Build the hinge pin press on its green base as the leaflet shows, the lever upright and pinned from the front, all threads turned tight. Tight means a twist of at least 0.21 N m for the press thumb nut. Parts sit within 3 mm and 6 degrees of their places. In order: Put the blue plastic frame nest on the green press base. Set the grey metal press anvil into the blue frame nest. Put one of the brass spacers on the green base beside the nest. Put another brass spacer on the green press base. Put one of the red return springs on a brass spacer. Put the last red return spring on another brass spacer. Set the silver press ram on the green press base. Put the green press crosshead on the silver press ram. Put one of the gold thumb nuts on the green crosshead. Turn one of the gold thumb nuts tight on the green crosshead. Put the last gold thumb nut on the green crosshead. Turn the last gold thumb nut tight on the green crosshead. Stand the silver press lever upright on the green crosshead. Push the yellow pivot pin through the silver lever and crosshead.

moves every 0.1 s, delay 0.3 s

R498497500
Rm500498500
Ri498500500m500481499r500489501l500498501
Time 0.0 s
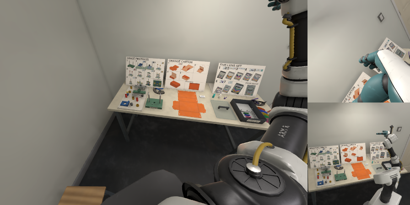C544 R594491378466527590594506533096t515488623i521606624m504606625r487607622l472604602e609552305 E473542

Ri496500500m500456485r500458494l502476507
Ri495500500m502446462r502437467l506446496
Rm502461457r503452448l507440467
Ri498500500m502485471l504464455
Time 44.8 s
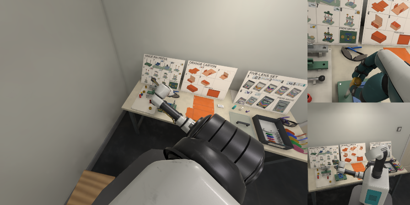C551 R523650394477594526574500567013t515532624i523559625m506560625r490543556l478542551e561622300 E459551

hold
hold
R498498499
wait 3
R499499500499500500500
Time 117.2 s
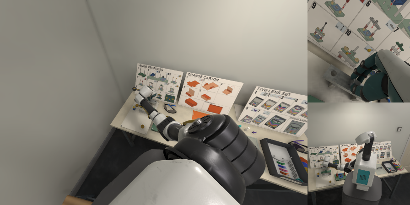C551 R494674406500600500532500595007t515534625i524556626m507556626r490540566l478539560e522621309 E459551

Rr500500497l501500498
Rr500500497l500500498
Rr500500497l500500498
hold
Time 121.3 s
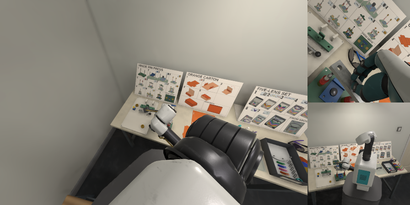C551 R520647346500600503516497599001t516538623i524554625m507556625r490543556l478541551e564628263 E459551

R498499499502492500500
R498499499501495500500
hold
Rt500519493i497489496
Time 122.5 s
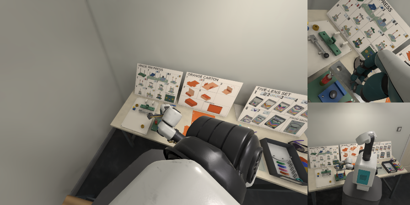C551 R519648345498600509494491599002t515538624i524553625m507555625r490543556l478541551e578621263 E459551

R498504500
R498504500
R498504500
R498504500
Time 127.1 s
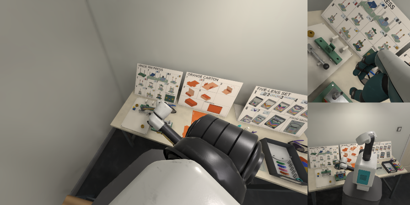C551 R510651359498600506505494600025t515527624i524567625m506567625r490540566l479540559e561629270 E459551

R475516537499509500500
R478524533499508499500
R481531528498508500500m500501500
R483532523499507500500
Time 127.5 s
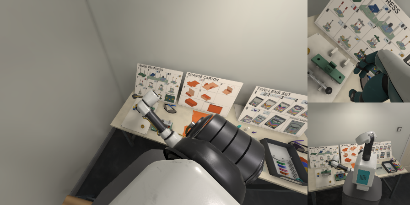C551 R499652375499600503518497598034t514523624i524572625m506571625r490540566l479539560e540632285 E459551

R487529518500506500500
R490522513500505500500
R494514508
R497507504500501500500
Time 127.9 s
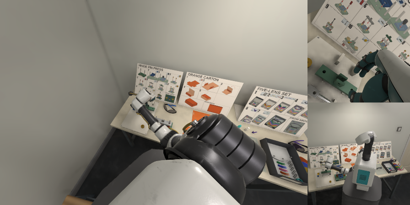C551 R491665387500600500528500596036t514521624i524573625m506573625r490540566l479539560e527629294 E459551

R498502501
R499500499
hold
hold
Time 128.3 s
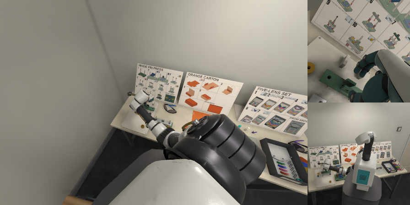C551 R489671390500600500531500595036t514521624i524573625m506573625r490540566l479539560e522627297 E459551

hold
hold
R501498498
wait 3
R500505499500501500500
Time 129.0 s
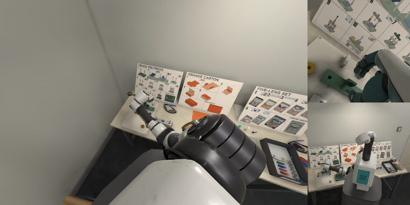C551 R489671390500600500531500595036t514521624i524573625m506573625r490540566l479539560e522627297 E459551

R501511498
R500514498
R500513499501500500500
R500510499
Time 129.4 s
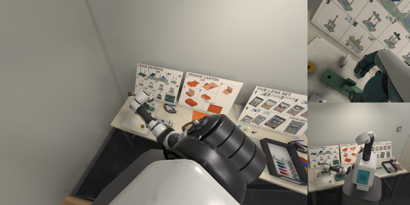C551 R489672390500600500532500595036t514521624i524573625m506573625r490540566l479539560e522627297 E459551

R500506498
R499502499
hold
R500498499
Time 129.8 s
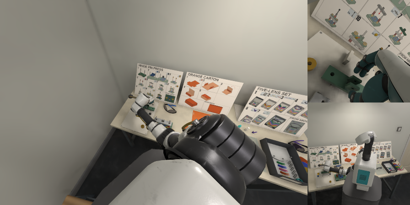C551 R489678390500600500532500595036t514521624i524573625m506573625r490540566l479539560e522628296 E459551

Rt501505500i500496500m500495500
hold
Ri500496500m500495500
Rt500503500i500496500m500495500
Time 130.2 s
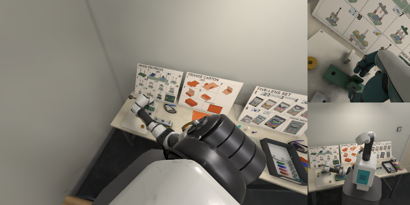C551 R489679390500600500532500595036t514521624i524572625m506573625r490540566l479539560e522628296 E459551

Rt500503500i500496500m500495500
Rt500503500i500496500m500495500
Rt500504500i500496500m500499499
Rt500499500i500496500m500500499
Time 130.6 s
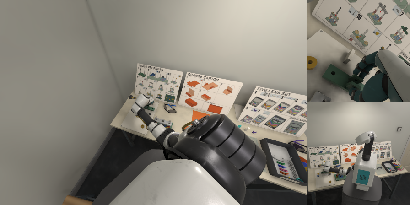C551 R489679390500600500532500595024t515527624i524567625m506565625r490540566l479539560e522628296 E459551

Rt500503499i500499500m500497499
Rt501512497i499496499m500492498r500501498l500501498
Rt502521493i498492497m500489496r500500497l501500497
Rt502522492i498490496m499489495r500500497l501500497
Rt502522493m499488496r500500497l501501497
Ri499490497m499488495r500500497l501500497
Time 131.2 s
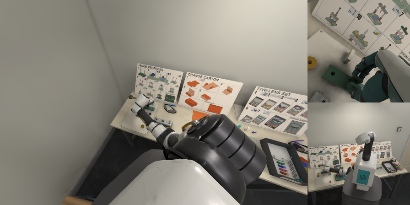C551 R489679390500600500532500595020t515529624i524563625m506563625r490540565l479539559e522628296 E459551

Rr500500497l500500498
Rr500500497l500500498
hold
Rr500501498l500501498
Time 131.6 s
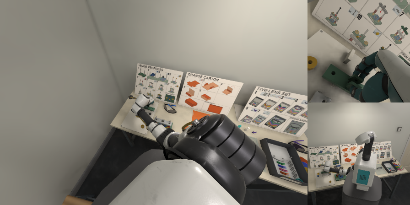C551 R489679390500600501532500595017t515530624i523563625m506562625r490540561l479540555e522628296 E459551

R500493499
R500484498
R505473492r499501499l500501499
R513465481
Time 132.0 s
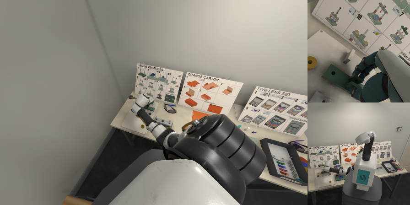C551 R489679390500600500532500595017t516530624i524563625m506562625r490541558l479540553e522628296 E459551

R520462470
R524463464t501521493r500501499l500501499
R527466461
R528469458
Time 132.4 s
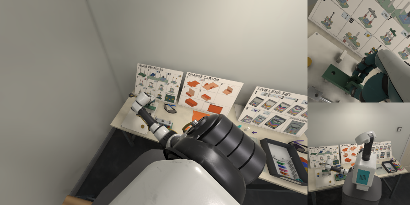C551 R493668385500600501532499595017t516530624i524563625m506562625r490541557l478541551e526629293 E459551

R529472457
R529474457
R528476458
R527477459
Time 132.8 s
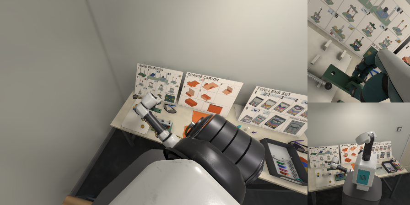C551 R504655369500600501532499595017t516530624i524563625m506562625r490542556l478542551e538632283 E459551

R524482463
R518490471
R511498482
R504504492
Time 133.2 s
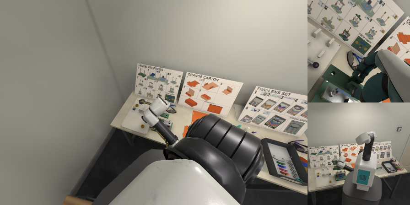C551 R516646352500600501532499595017t516530624i524563625m506562625r490542556l478542551e551632272 E459551

R500505499
hold
Rt500521493r500501500
hold
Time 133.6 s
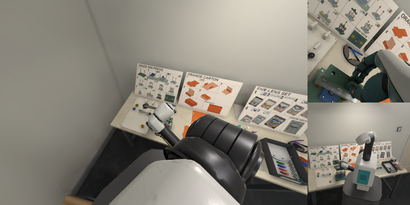C551 R520646346500600501532499595017t516530624i524563625m506562625r490542556l478542551e559630265 E459551

hold
R498498499
hold
R498498499501500499500
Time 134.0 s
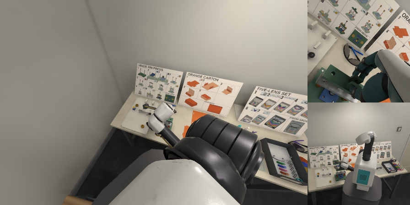C551 R521647346500600500532500595017t515530624i524563625m506562625r490543556l478542551e559630265 E459551

R497498499503499498500
R497498499504499498500
R497499499504499498500
R498501499503500499500
